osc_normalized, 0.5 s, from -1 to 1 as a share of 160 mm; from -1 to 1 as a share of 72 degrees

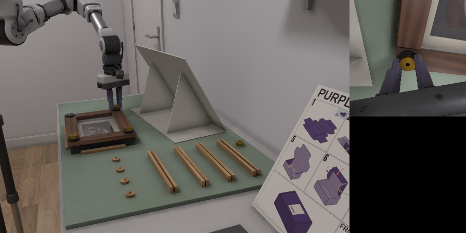R 576 -76 73, -1 0 -100, -93 -38 1, 23. Base. Camera 409 -1378 456, 28 91 -32, 95 -30 -4

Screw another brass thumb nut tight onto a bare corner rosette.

[0.000, 0.000, 0.000, 0.001, 0.001, -0.004, 0.40, 0.000, 0.000, 0.000]
